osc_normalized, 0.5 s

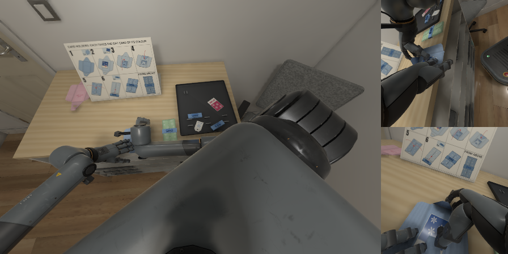R 514 -10 865, 17 30 -94, 79 -60 -5, 34, tips 17 12 111, 27 81 112, 6 44 75, -13 40 66. L 442 158 873, 6 24 -97, -16 96 23, 48, tips 71 -87 87, 34 -146 93, 6 -157 96, -22 -148 93. Base. Camera 99 -38 1529, 36 -28 -89, -61 -79 0

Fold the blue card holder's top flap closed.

[0.029, 0.009, 0.094, 0.014, 0.016, 0.000, 0.31, 0.000, 0.000, 0.000, 0.000, -0.003, 0.008, 0.000, 0.000, 0.000, 0.000, 0.000, 0.000, 0.000, 0.000, 0.000, 0.000, 0.000, 0.000, 0.05, 0.000, 0.000, 0.000, 0.000, 0.000, 0.000, 0.000, 0.007, 0.002, 0.000, 0.000, 0.000, 0.000, 0.000, 0.000]
